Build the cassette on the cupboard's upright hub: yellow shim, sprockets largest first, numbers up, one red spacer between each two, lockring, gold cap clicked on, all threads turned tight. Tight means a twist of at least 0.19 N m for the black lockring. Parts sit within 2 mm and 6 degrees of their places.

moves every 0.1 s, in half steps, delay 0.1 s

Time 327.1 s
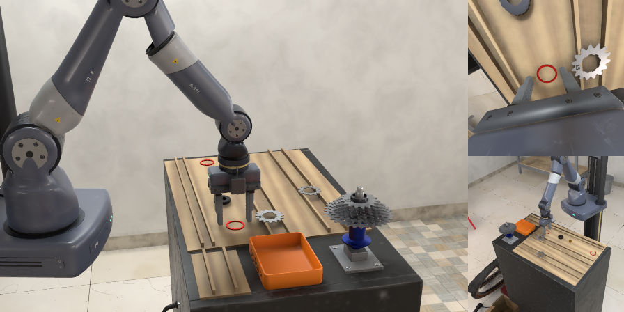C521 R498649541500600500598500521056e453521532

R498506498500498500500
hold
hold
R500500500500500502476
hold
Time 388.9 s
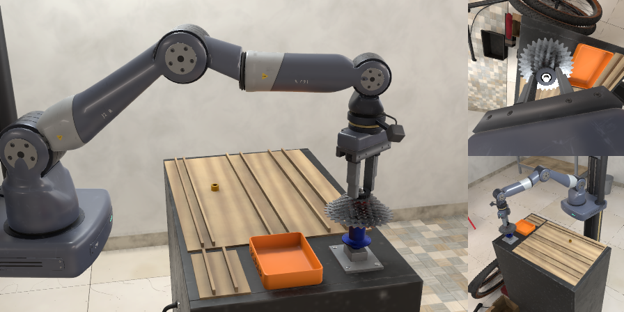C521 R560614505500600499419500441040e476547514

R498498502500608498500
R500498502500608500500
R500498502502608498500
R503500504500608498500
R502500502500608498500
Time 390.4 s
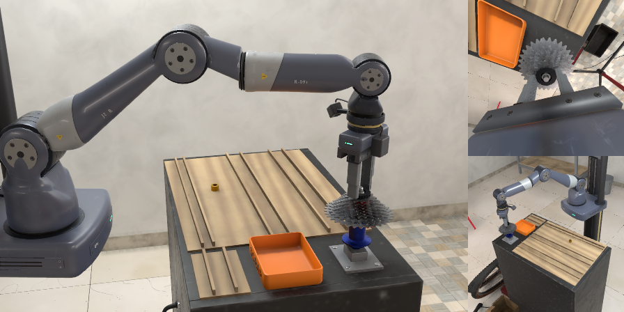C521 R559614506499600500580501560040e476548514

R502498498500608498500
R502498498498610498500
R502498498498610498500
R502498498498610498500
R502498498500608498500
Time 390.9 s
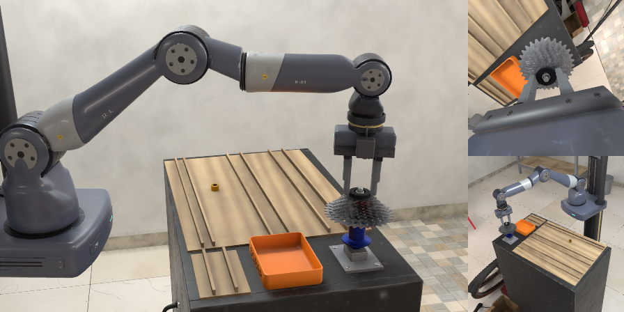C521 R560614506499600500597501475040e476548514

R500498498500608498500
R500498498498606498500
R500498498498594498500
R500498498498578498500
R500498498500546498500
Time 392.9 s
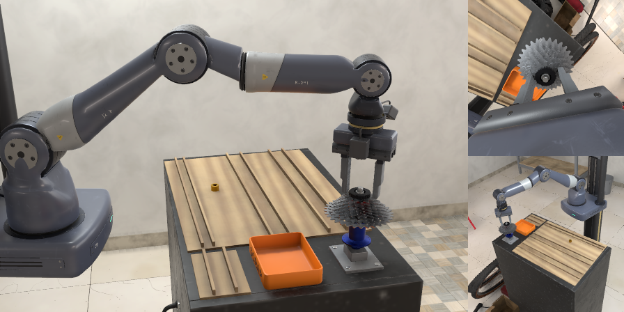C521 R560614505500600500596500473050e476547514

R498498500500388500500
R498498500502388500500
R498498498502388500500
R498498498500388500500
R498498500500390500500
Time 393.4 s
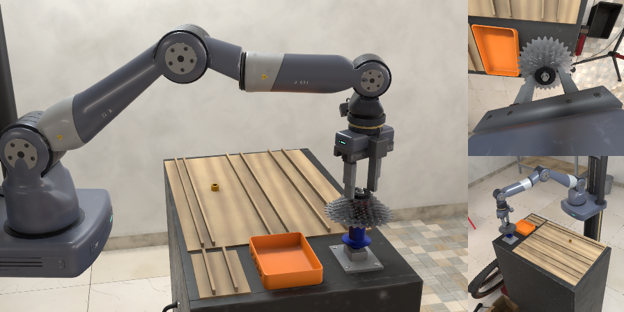C521 R560614505500600500572500569050e476547514

R498498500500388500500
R498500498500390500500
R498498498500388500500
R498498498500388500500
R498498498500388500500
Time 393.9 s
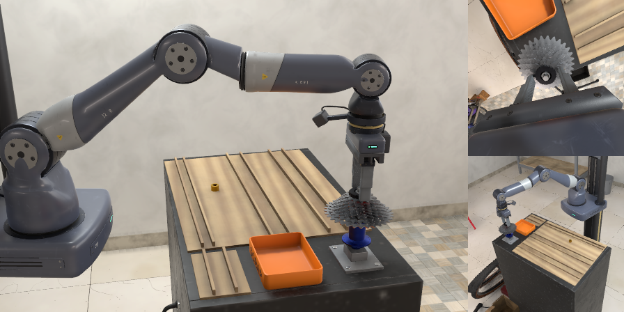C521 R560614505500600500476500597050e476547514

R498498500500388500500
R498498500500390500500
R498500500500390500500
R498500498500390500500
R498498498500390500500
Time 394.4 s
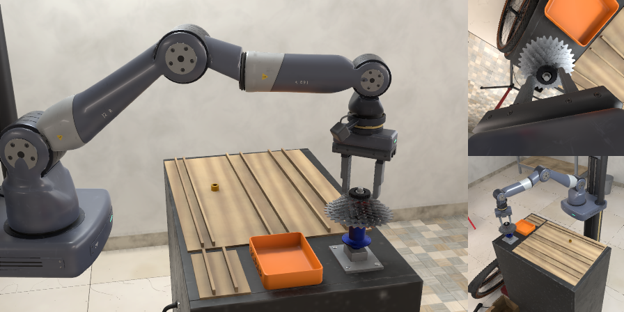C521 R560614505500600500404501529050e476547514

R498498498500388500500
R498498500500396500500
R498498500500410500500
R498498500500438500500
R498498498500470500500
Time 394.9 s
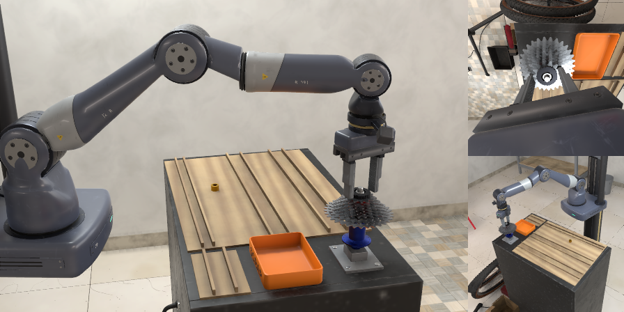C521 R560614505500600499414500449050e476547514

hold
hold
R498498498500502500481
hold
hold
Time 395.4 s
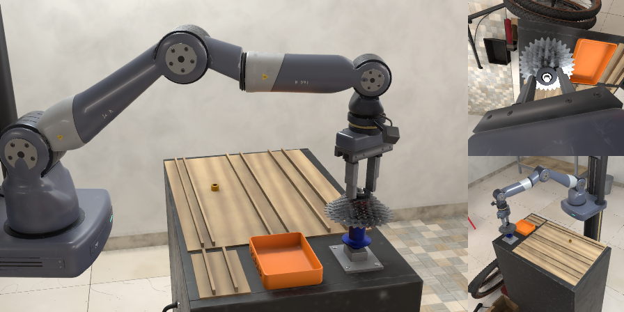C521 R560614505500600499418500443041e476547514

hold
hold
hold
R500498502500530498500
R500498502500564498500
R500498502502588498500
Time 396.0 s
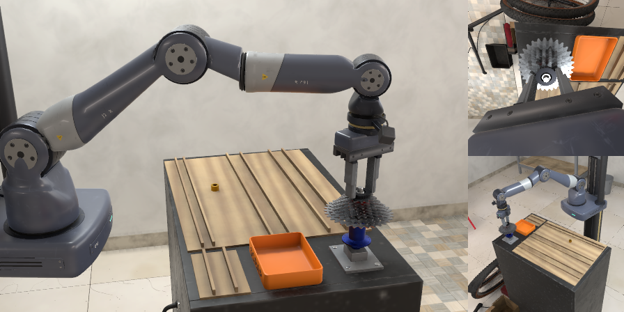C521 R560614505500600499410499456040e476547514

R500498502502602498500
R500498502500608498500
R500498502500608498500
R502498502500608498500
R502498502500608498500
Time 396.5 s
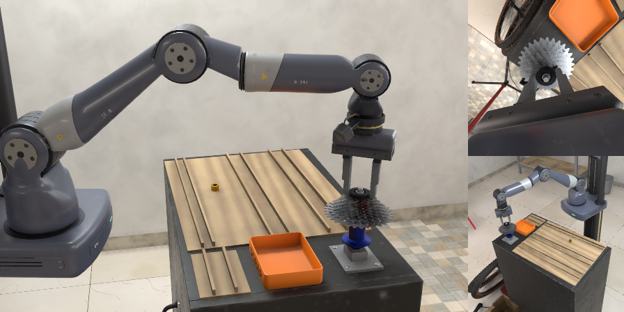C521 R559614505500600499417500555040e476547514

R502500502500608498500
R502500500500610498500
R502500500500610498500
R502500500500610498500
R502500500500608498500
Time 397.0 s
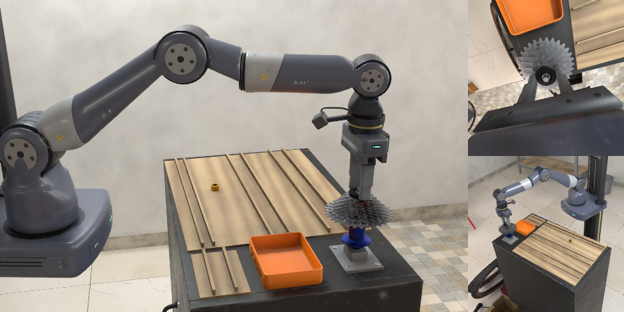C521 R559614505499600500491500600040e476547514

R502500500498608498500
R502500500498608498500
R502500500498608498500
R502500500498608498500
R502500498498608498500
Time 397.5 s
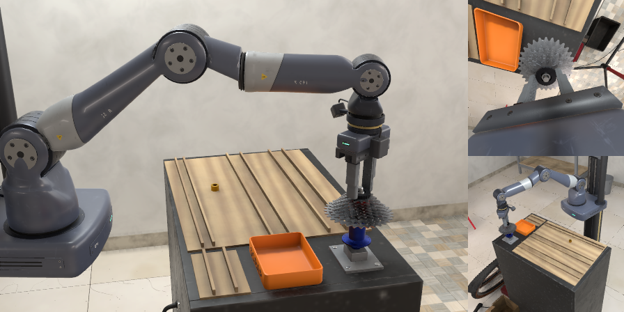C521 R559614506500600500585500552040e476547514

R502500498500608500500
R502500498500606500500
R502500498500594498500
R502500498498580498500
R502500498498560500500
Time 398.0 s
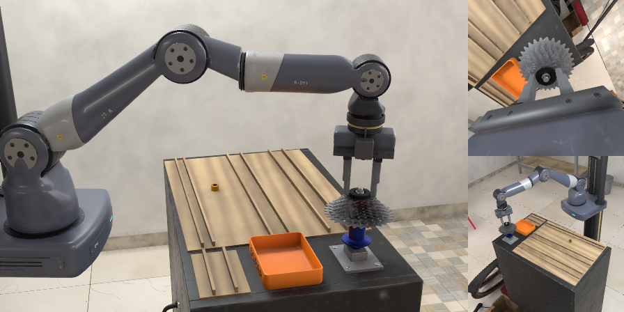C521 R560614506500600500594500467040e476547514

R500500498500542498500
R500500498500538498500
R500500498500540498500
R500500498500544498500
R500500498500544498500
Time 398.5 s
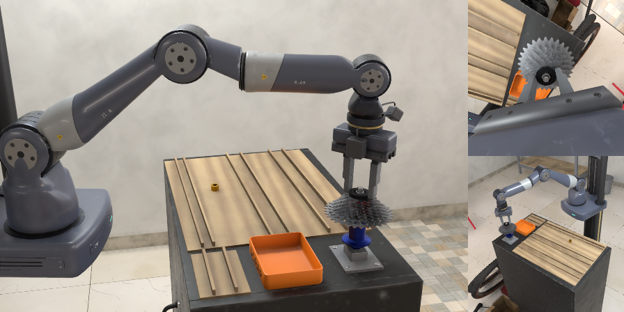C521 R560614506500600500578500437040e476547514

R500500498498544500500
R500500498498544500500
R500498498500540498500
R500498498500534498500
R500498498500522500500
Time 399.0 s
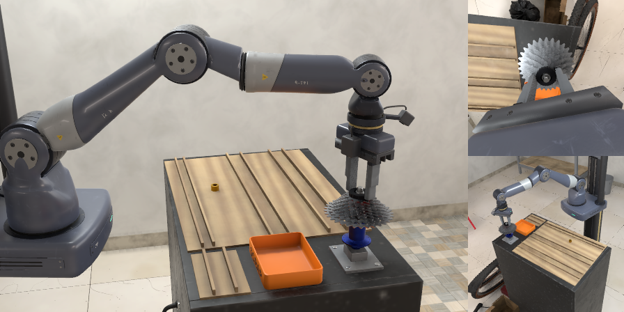C521 R560615506500600500551500414041e476547514

R500498498500510500500
hold
hold
R498498498500502498514
hold
hold
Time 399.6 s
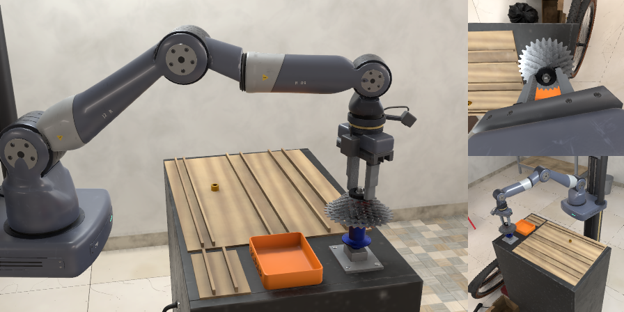C521 R560615506500600500546500411044e476547514

hold
hold
hold
R496484501
R491470506500498500479
R476472523500490500500
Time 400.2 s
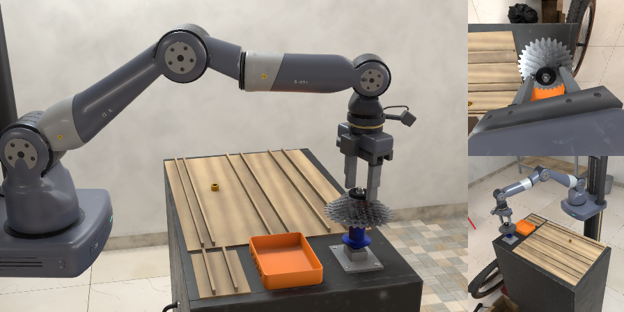C521 R560613505500600500545500411055e476547514

R459484544500480500500
R444500563500472500500
R432514573500468500500
R425520578500464502500
R427520578500464502500
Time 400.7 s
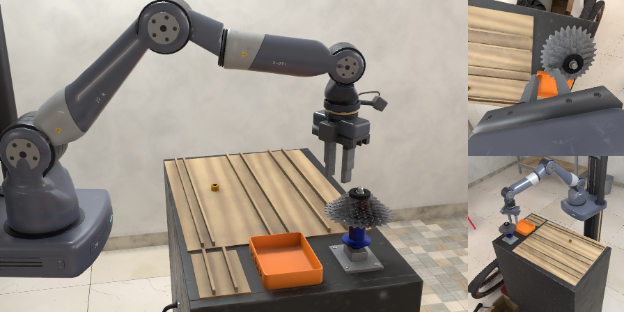C521 R546612521501600500564499423034e464530522

R427522578500466500500
R427522578500466500500
R426520576502464500500
R425520578502464502500
R427520578500466502500
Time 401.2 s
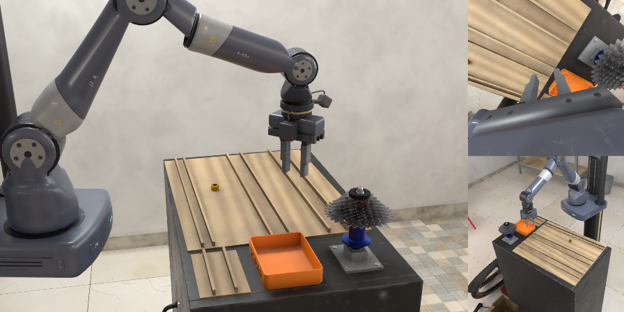C521 R527619542501600500586499449034e452521531

R427522578500464500500
R428520576502464500500
R427520578502466502500
R427522578500466502500
R426522576500466500500
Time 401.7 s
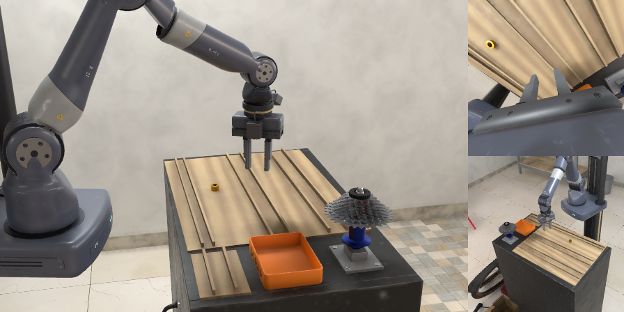C521 R508625565500600500598500480034e444517541

R426522576500464500500
R428522578502464502500
R432528573502466502500
R437534566500470500500
R453542545500480500500
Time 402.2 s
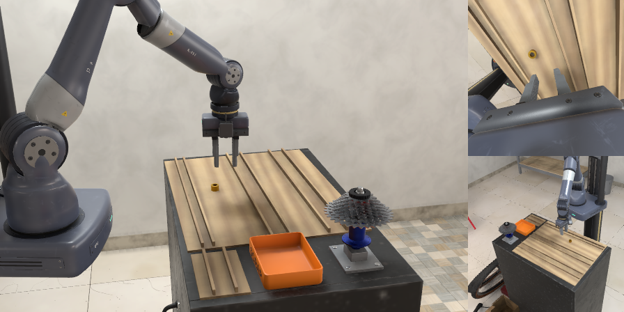C521 R489632586500600499599500513034e438517551

R474548525502488500500
R489540508
R496524501
R500512498
R500506498
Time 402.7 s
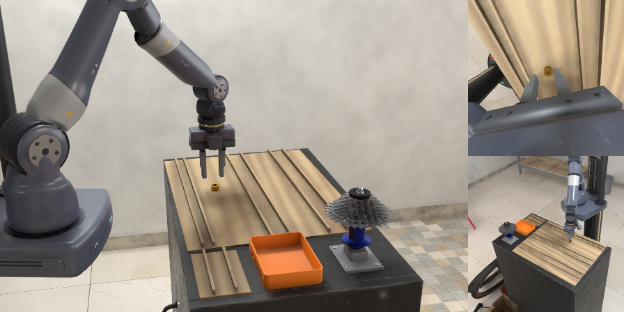C521 R484642591500600500598500520034e441521556

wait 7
R500500498
hold
hold
R499498496
hold
hold
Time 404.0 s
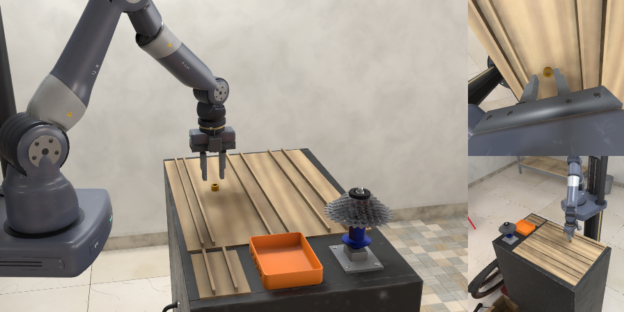C521 R485643591500600500598500520034e441521556

R501504496
R505512493
R505518493500498500500
R503522495
R501520496
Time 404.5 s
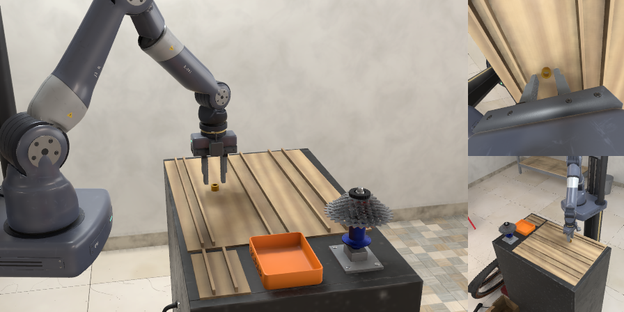C521 R486646590500600500598500521034e443523557

R499516496
R498508498
hold
hold
R500498498500500500476
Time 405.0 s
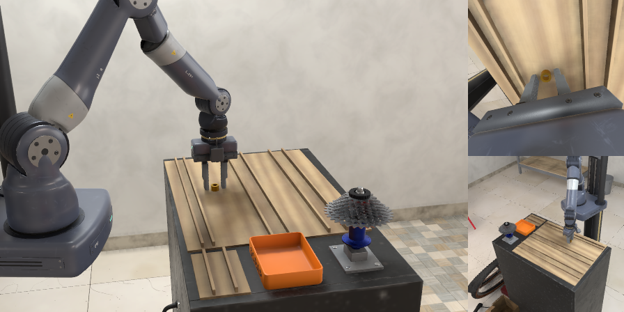C521 R486649590500600500598500521034e445524558

hold
hold
hold
hold
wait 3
R500482498
